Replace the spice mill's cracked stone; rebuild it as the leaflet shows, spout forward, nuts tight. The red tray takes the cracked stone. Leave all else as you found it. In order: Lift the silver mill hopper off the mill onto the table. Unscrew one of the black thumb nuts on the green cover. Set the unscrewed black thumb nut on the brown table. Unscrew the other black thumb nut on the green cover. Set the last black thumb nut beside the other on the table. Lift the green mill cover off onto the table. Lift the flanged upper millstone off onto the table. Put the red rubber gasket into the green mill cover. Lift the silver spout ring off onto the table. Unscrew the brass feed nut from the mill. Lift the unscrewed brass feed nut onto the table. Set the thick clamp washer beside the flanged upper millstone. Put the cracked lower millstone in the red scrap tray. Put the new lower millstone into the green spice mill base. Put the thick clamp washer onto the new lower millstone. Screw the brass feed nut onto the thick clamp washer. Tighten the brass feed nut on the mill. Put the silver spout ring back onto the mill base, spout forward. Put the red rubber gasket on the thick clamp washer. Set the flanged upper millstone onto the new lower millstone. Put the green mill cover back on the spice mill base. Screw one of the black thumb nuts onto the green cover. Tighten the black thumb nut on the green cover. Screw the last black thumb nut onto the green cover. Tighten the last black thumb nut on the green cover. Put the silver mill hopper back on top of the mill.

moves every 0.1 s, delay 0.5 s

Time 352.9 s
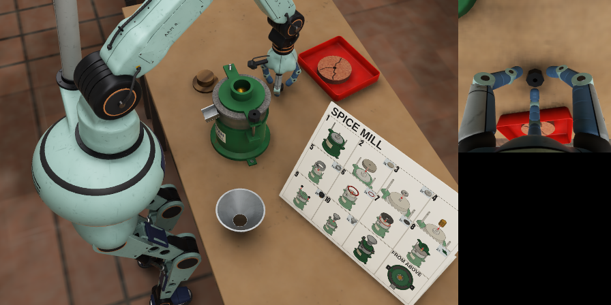C555 R537815529500600500521500598046t500469646i526515646m473515646e494682500

hold
Rt500511500i491494500m509495500
Rt500502499i496498498m504498498
Rt500504498i492496496m508495496
Rt500508496i487493493m513492493
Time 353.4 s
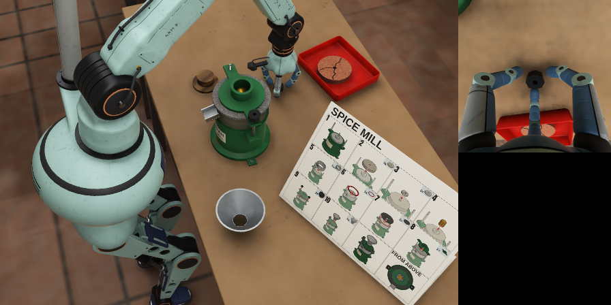C555 R537816529500600500521500598045t500469646i526515646m474515646e495682500

Rt500509496m513493494
hold
hold
R500490500m512494494
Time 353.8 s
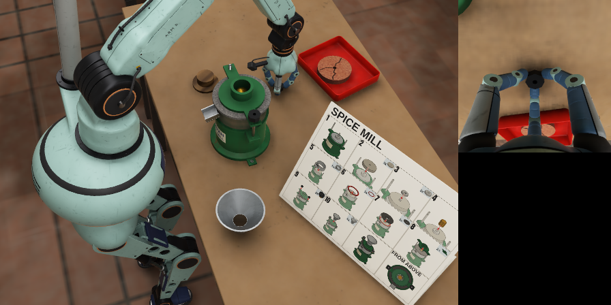C555 R537816529500600500521500598027t500478646i519511647m481511647e494682500

R500477500500499500500
R497463498500495500500
R493453496500491500500
R491453495500487500500
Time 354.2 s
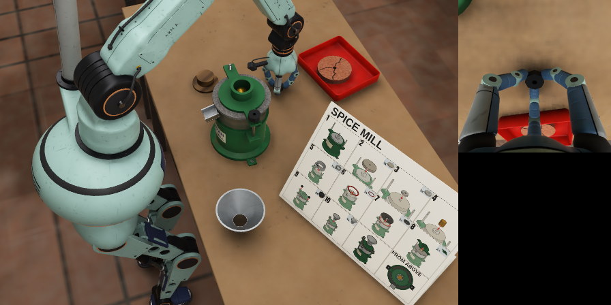C555 R537816529500600500521500598025t500479646i518510646m482510646e495682500

R489459494500484501500
R488466494500483501500
R488470493500482500500
R488475493499482500500
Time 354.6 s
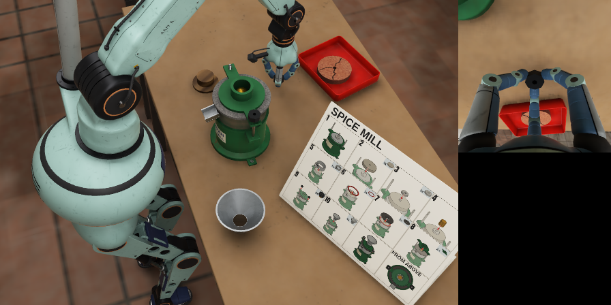C555 R536804528501600500516500599025t500479646i518510646m482510646e490676497

R488478493499482501500
R488480493500482501500
R488481493500482500500
R488483493500482500500
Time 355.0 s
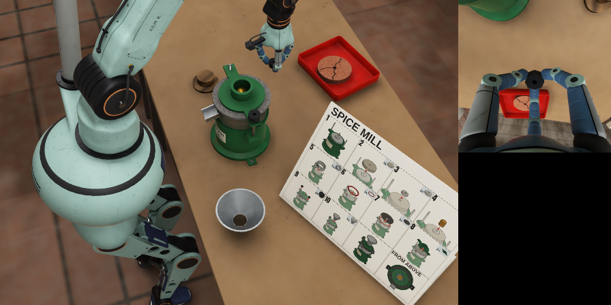C555 R531786525501600501492499600025t500479646i518510646m482510646e480664491

R488484493500482500500
R487486492499482500500
R487486493499482500500
R488487493500482501500
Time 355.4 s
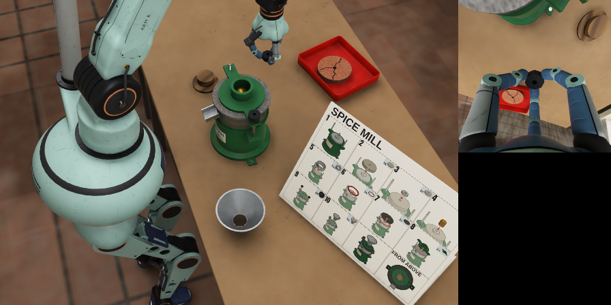C555 R525777522500600501465499594025t500479646i518510646m482510646e472657485

R488488493500482501500
R487489493500482500500
R488489494500482500500
R488491493500482500500
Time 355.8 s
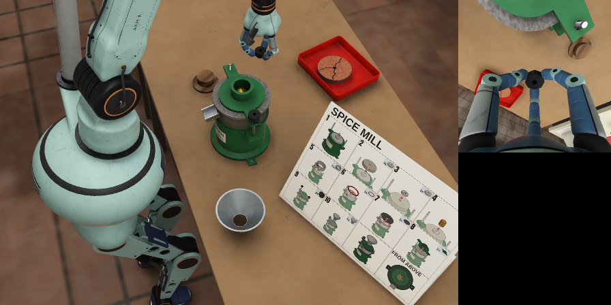C555 R520770519501600500440500580025t500479646i518510646m482510646e465653481

R488492493500482500500i489493494m512495494
R487492493499482501500
R487492493499482501500
R488494493500482500500
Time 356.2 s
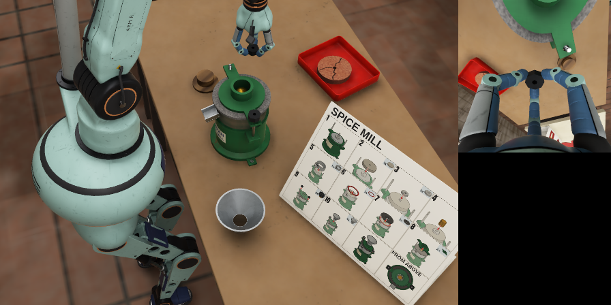C555 R514764516500600501420500560025t500479646i518510646m482510646e458649476

R488495493500482500500m510494495
R488496493500482500500
R488498493500482500500
R488503493500483500500
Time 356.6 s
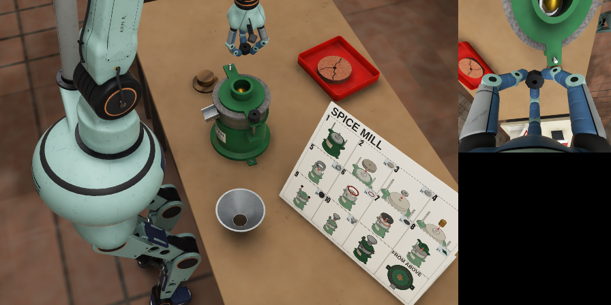C555 R508761513500600500407500536025t500479646i519510646m483510646e452647472

R489507494500484501500
R493511496500490501500
R498514499
R500509500
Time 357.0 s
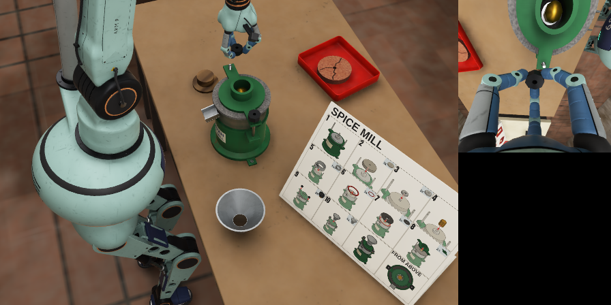C555 R503759510500600501400500509025t500479646i519510646m483510646e447645468

R500503500
hold
hold
R501501500
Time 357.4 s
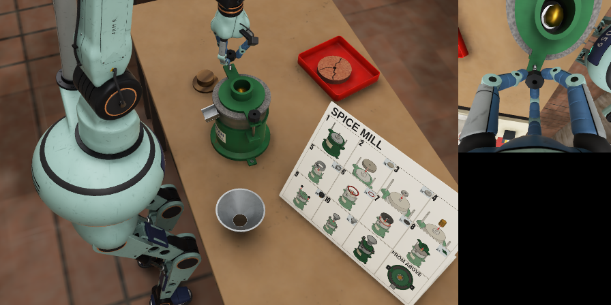C555 R499762508499600501401499490025t500479646i519510646m483510646e445645467

R501503499
R500505499t500509496i487495495
R500505499
R500505499
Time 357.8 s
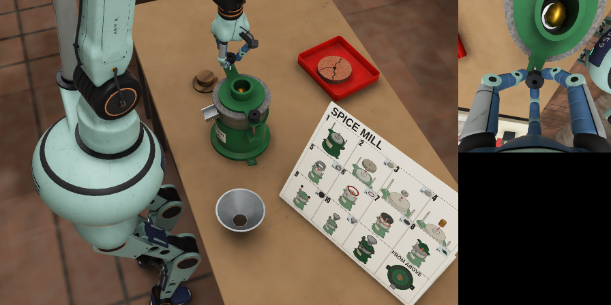C555 R499764508499600501401499490025t500479646i519510646m483510646e446645468

R500505500500500499500
R500506500
R500506500
R500505500i488493494
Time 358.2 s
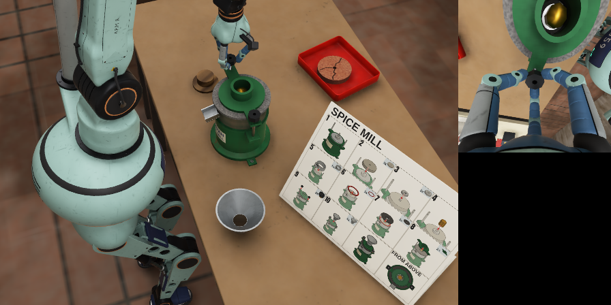C555 R499766508499600501401499490025t500479645i519510646m482510646e447645469

R500505500
R500504500
R500499500
hold
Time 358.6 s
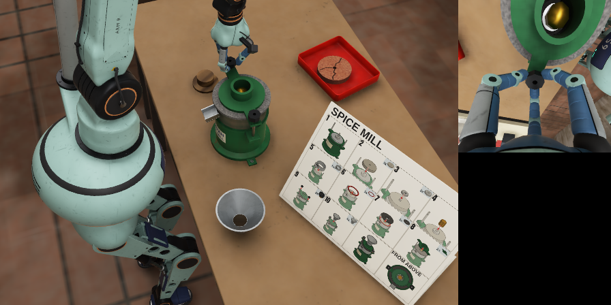C555 R499768508500600500401500490025t500480645i518511646m482510646e448646469

hold
hold
hold
hold
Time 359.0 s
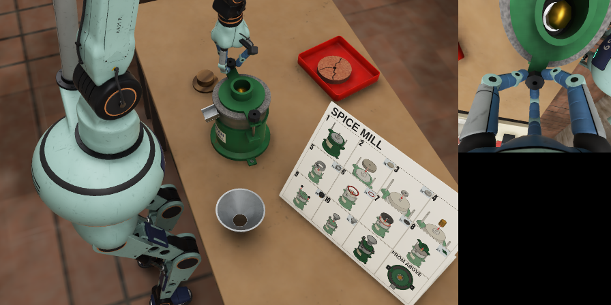C555 R499769508500600500401500490025t500480645i518510646m482510646e449646470

R500500500500522500500t500511495i486491492m514492493
R500500500500544501500t500517491i478487486m522488487
R501500499500551501500t500518490i476486485m523487486
R501500499500552500500t500519490i476487485
R500500499500553500500t500518491
R500500499500552500500i476486485
R500500499499552501500
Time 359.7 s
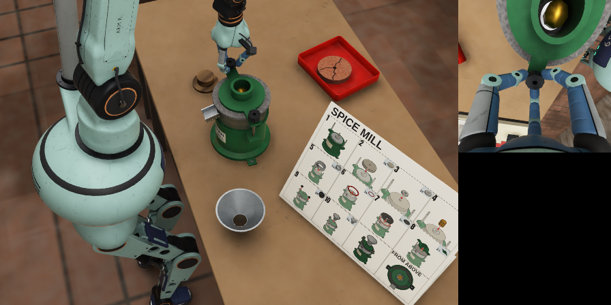C555 R499769508500600500400500503025t500480645i518510646m482510646e449646470

R500500499499552501500
R500500499500553500500
R500500499500552500500
R500500499500551500500
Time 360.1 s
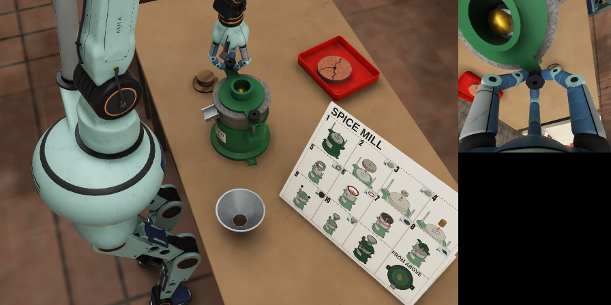C555 R500769508500600501432500573024t500481645i518510645m483510645e449646470

R500500499500552500500
R500500499500553500500
R500500499500553500500
R499500499500552501500
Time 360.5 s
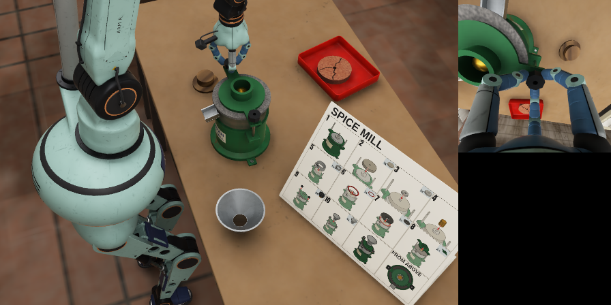C555 R500769507500600500505500600024t500481645i518510645m483510645e449646470

R499500499500551501500
R499500499499552500500
R499500499499552500500
R499500499500553500500i474488485m521487487
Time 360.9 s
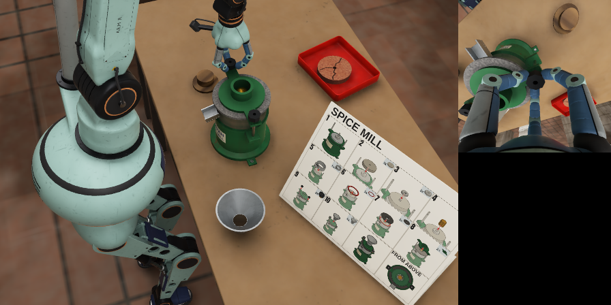C555 R500769507500600500574500567024t500481645i519510645m483510645e449646470

R499500499500552500500
R499500500500552500500
R500500500500552501500
R500500500500553501500
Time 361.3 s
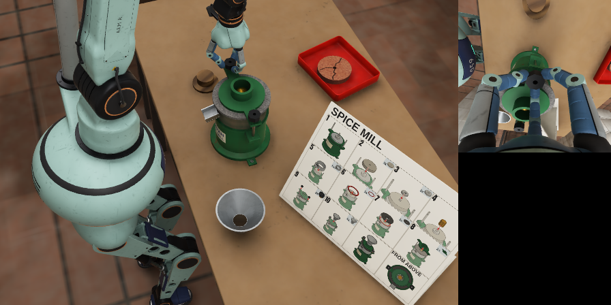C555 R499769507500600500600500494024t500481645i519510645m484510645e449646470

R500500500500553500500
R500500500500552500500
R500500500500552500500
R500500500499551500500
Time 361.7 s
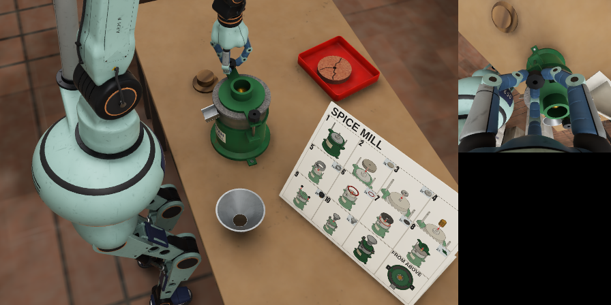C555 R499769507500600500565500424024t500481645i519510645m483510645e449646470

R500500500499549500500
R500500499500531501500
hold
hold
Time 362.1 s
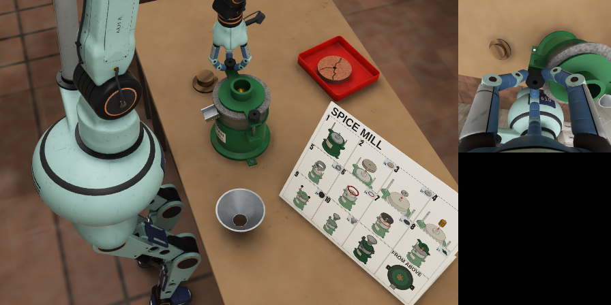C555 R499769508500600501491501400024t500480645i518510645m483510645e449646470

Rt501514493i480490489m517491491
R500500499500498500500t500505498i493497497m506497497
Rt500499500i501500500m499500500
R500500499500494500500t500497500i503502500m498501500
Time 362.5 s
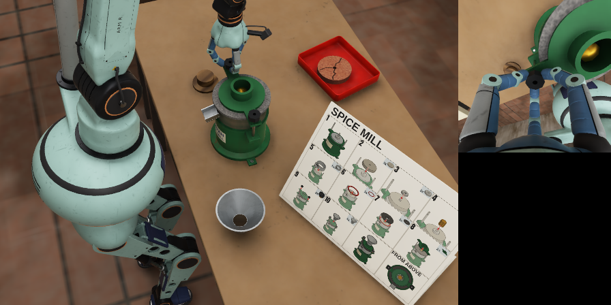C555 R499769508500600500432500426024t500480645i518510645m483510645e449646470

R499500499500478500500t500497500m498502500
R499500500500460499500
R500500500500452499500m499501500
R500500499500450500500
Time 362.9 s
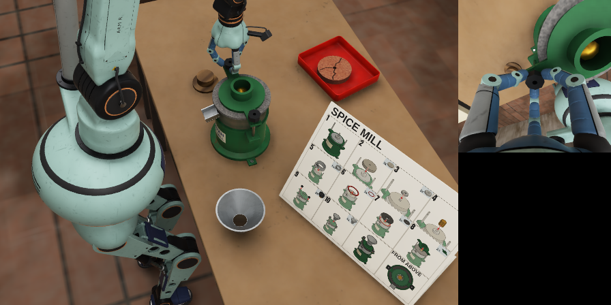C555 R499769508499600500432500426026t500479645i519510646m482510646e450646470

R500500499500448500500
R500500500500448500500i501500500m499501500
R500500500500448500500t500499501i502501501m498501501
R500500499500448500500t500498501
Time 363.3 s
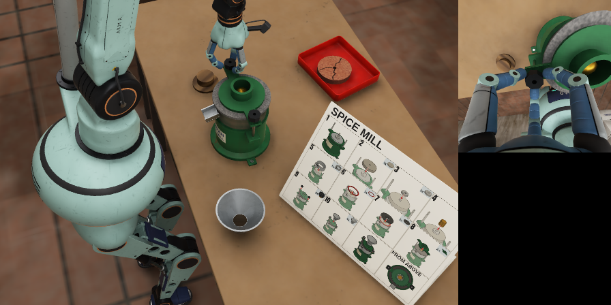C555 R499769507500600500468500405032t500476645i521512646m480512646e449646470

R501500499500448500500
R501500500500449500500i501501500m499501500
R501500500500449501500t500499500m499501500
R500500500500448500500t500499500m499501500
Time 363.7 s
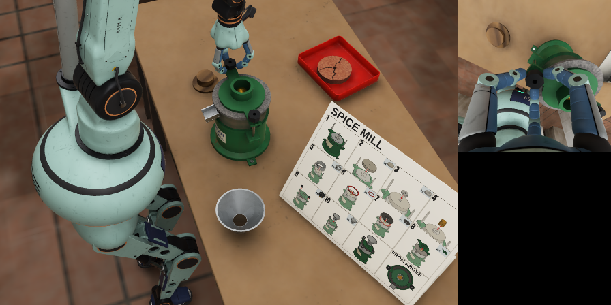C555 R499769507500600500545500411033t500476645i522512646m479512646e449646470

R500500500500448500500
R500500500500447500500
R501500500500448500500t500499500
R501500500500448500500
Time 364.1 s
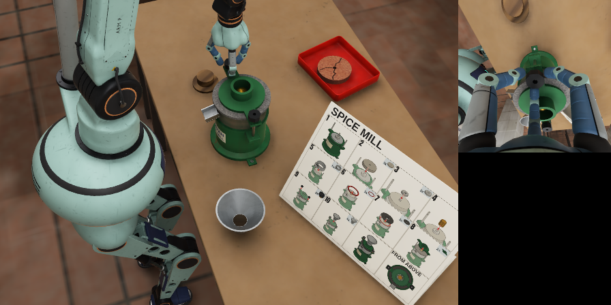C555 R499769507500600500595500469036t500474646i523513646m477513647e449646470

R501500500500449500500
R501500501500448500500
R500500501500447500500
R500500501500448500500
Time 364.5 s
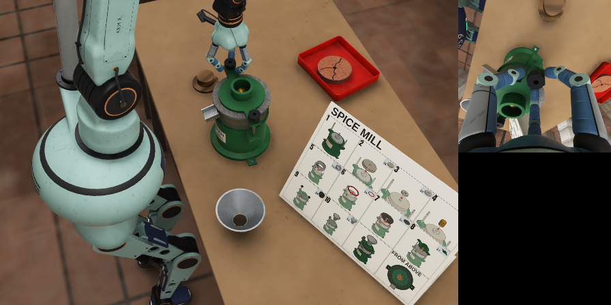C555 R499769507500600500589500546038t500473646i524514646m477513647e449646470

R500500501500448500500
R500500501500447500500
R500500500500448500500
R500500500500448500500
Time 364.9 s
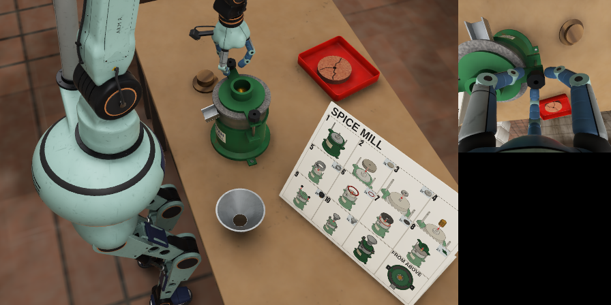C555 R500769507500600500530500595039t500472646i524514646m477513647e449646470

R499500501500449500500
R499500501501449500500
R500500500501447500500
R500500500500447499500
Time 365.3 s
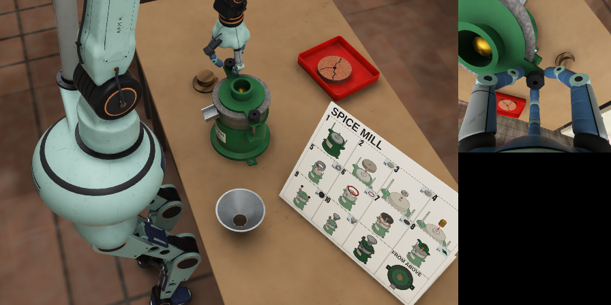C555 R500769507500600500453500588039t500472646i524514646m477513647e450646470

R499500500500449499500
R499500500500452500500
R500500500500471500500
R500500500500490500500
